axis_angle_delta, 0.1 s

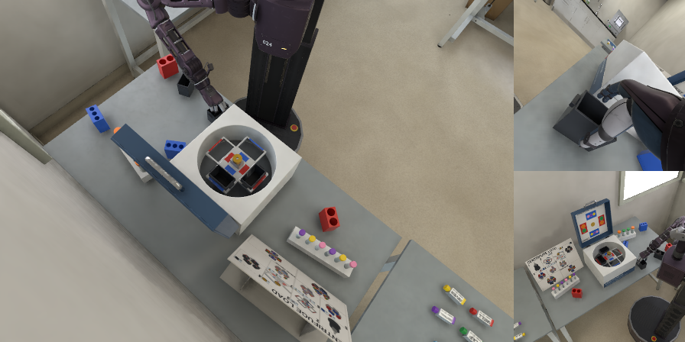R 310 -155 807, 10 19 -98, 44 87 21, 74, tips 12 -4 104, 20 83 105, 5 83 106, -8 34 55, -18 33 50. Base. Camera 997 127 1932, -39 -4 -92, -31 95 10

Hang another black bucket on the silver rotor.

position: 0.0 0.1 1.1; rotation: -0.88 0.47 0.00 5.3; gripper: 7.4; index: 0.0 0.0 0.0; middle: 0.0 0.0 0.0; ring: 0.0 0.0 -0.1; little: 0.0 0.0 0.0
base: 0.0 0.0 0.0
